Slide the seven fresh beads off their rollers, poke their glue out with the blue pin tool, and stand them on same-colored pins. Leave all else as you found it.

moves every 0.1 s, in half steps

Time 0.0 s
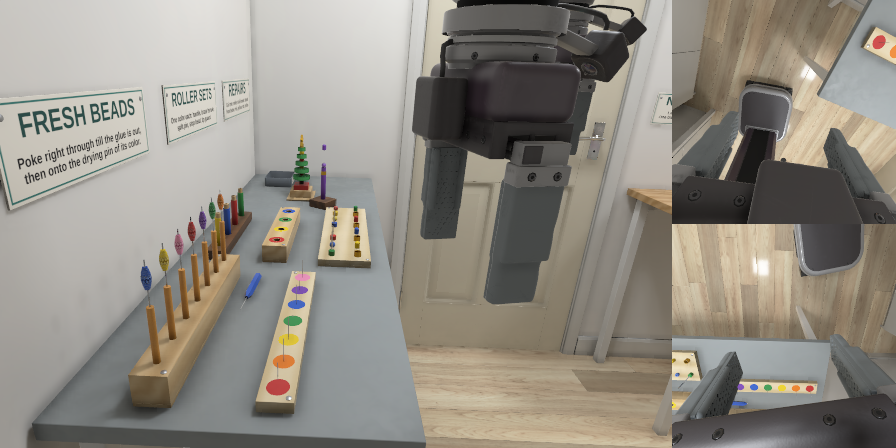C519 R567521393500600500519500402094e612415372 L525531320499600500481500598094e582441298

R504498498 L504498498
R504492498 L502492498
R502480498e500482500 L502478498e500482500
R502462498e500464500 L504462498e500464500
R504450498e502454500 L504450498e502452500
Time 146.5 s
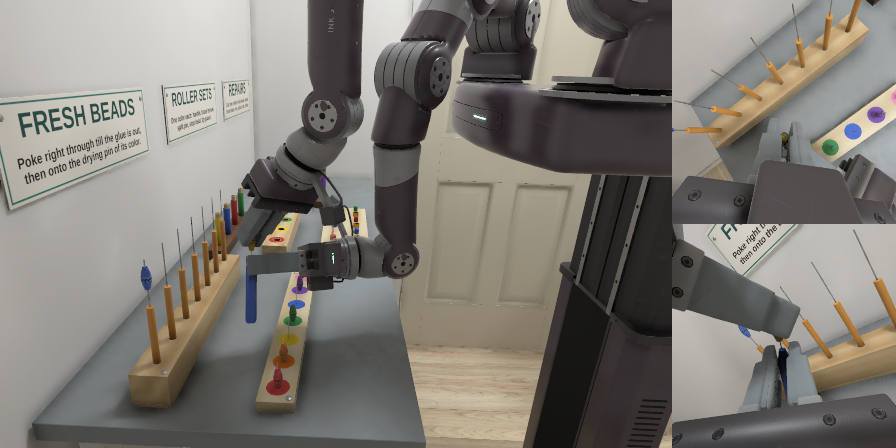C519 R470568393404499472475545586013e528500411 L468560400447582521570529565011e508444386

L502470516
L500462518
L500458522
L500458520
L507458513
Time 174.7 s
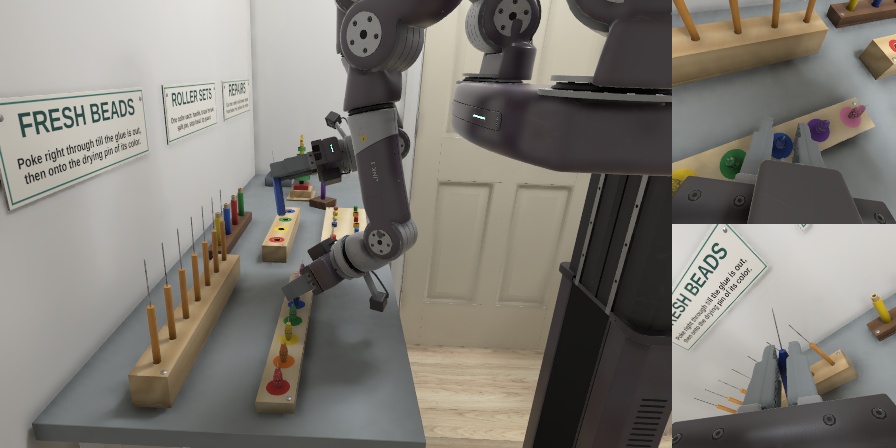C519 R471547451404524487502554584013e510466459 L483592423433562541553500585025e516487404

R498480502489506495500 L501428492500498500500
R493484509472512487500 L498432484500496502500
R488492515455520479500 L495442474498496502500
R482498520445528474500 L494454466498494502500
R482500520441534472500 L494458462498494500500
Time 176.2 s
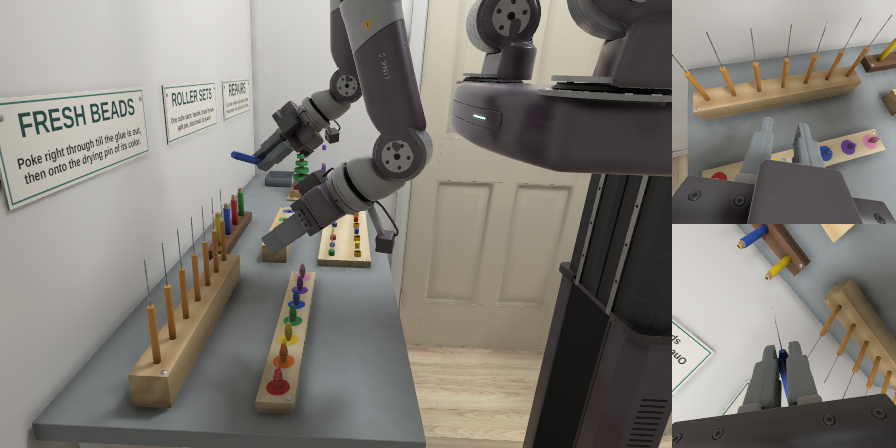C519 R462546464427569503553559440013e513437462 L478559396427563525538507592025e511455385

R499498510452556481500 L495474454496490500500
R501498508452556481500 L495474452496488500500
R503500506454558481500 L495474450496488500500
R503500506456560483500 L497474450496488500500
R504498504458560482500 L499476450496488500500
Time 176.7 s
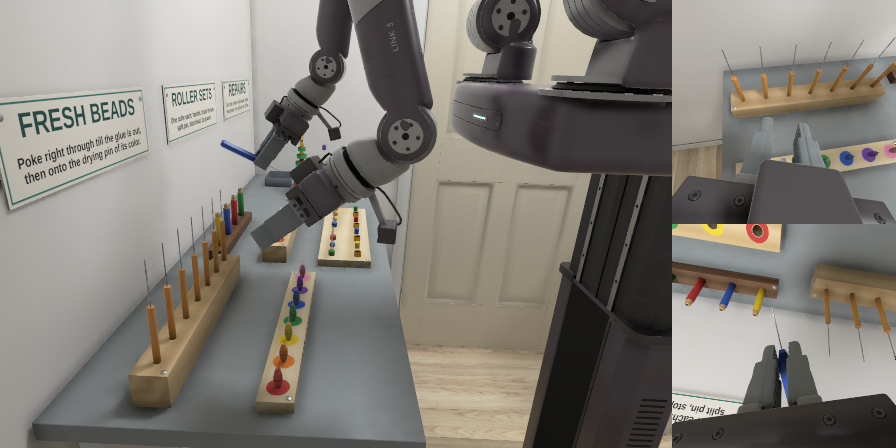C519 R462546466443582505517518403013e514432463 L477552383425564516528510595025e511447376

R506498503460562482500 L498478448494486501500
R506498503462564480500 L498480448494486501500
R506498503466564482500 L499480450496488500500
R506496503468566481500 L499480450496488500500
R508496501470568481500 L499482452496488500500
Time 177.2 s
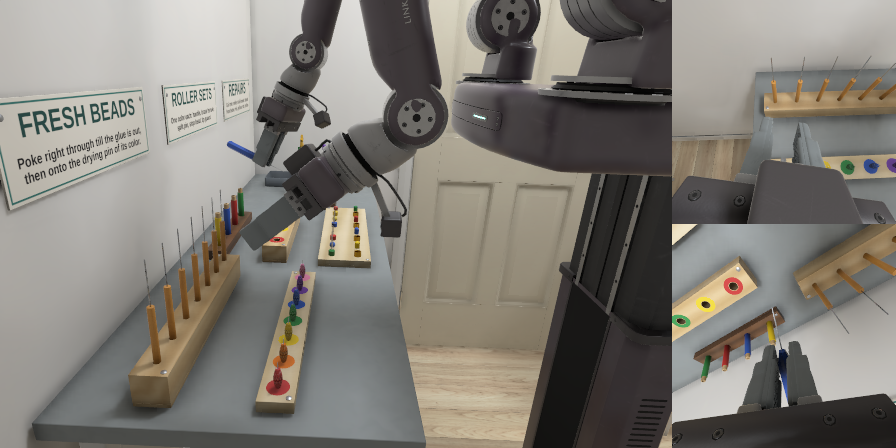C519 R463546467460592504460486409013e514429463 L476547370423564505517513598025e513442367

R508496503474566481500e504502502 L500482462500492500500e500492486
R510496503476566481500e504506502 L499482472502496502500
R510494503480568480500 L500482482506500501500
R510492503482570482500 L499482488508502501500
R510494503486572481500 L499482492510504503500
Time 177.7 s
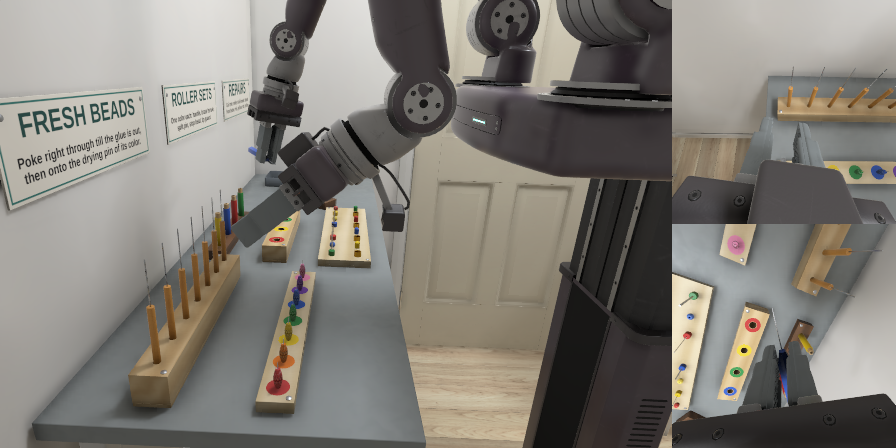C519 R465545468479598502413482454013e514430464 L475543363423564504514511598025e514438360

R510492501488572479500 L499484494510506503500
R512492501490572479500 L499486494510506501500
R512492501492570481500 L502486496510504501500
R508494501494556485500 L502488496508504501500
R508494501497538488500 L502490498
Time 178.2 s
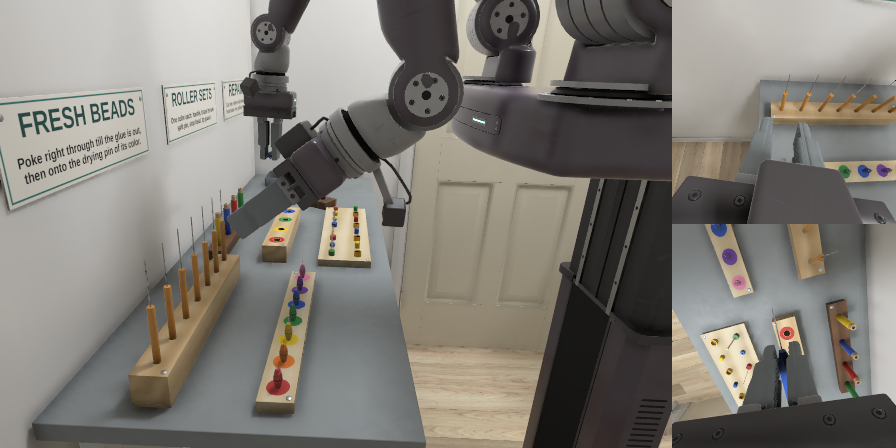C519 R467544468498600500401498514013e512431464 L475539361423562513519502598025e516435353

R506496501499520494500 L502494498502502500500
R502498502500508498500
hold
R502498500
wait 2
L502498502
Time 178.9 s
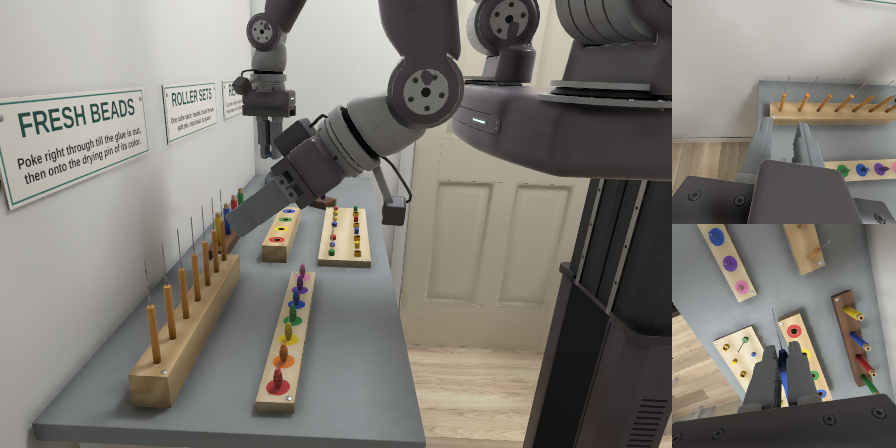C519 R467543468501600500403501524013e511432465 L475539361423562514519501598025e517434352

R504498502 L504500502
L504500502
hold
hold
B500500501
B494505510
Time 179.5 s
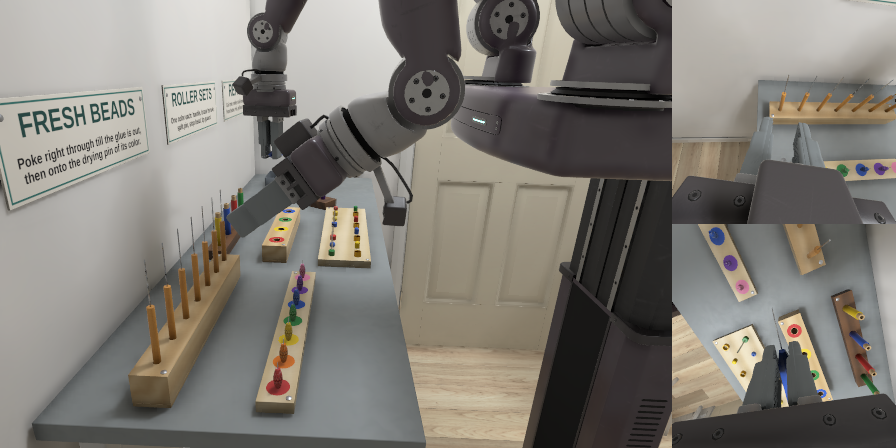C519 R468543468501600500403501523013e512432465 L475539361423562514519501598025e517435352

B484515526
R506496495 B474524543
L513496487502500502500 B469528551
B470526549
B478520536
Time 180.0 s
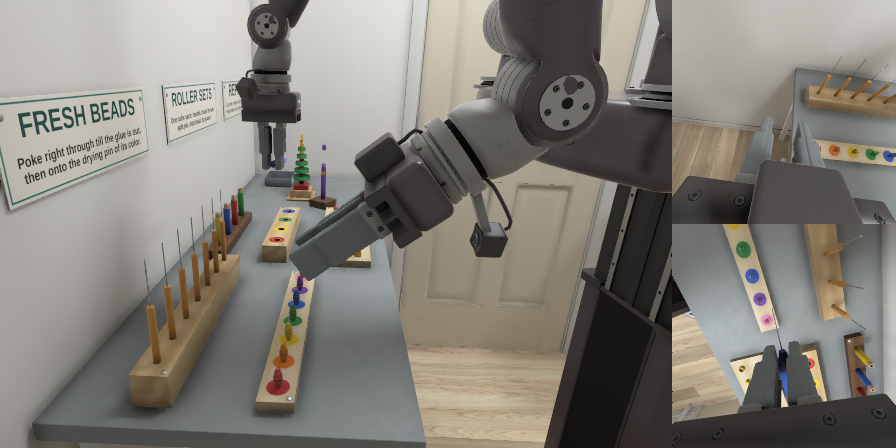C519 R474543438500600500400500509013e517431442 L497539333421561504505501600025e539435331

B490509517
hold
hold
hold
hold
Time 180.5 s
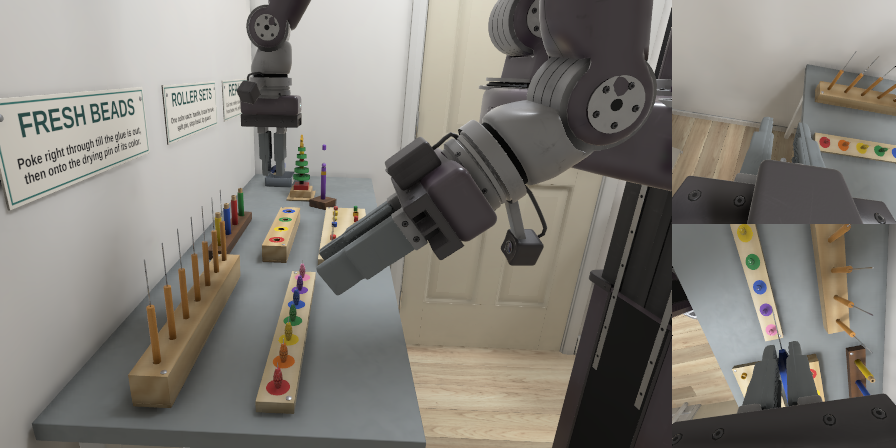C519 R473544435501600499400501507013e518432438 L499539331422562501502502600025e543435328

hold
hold
hold
hold
hold
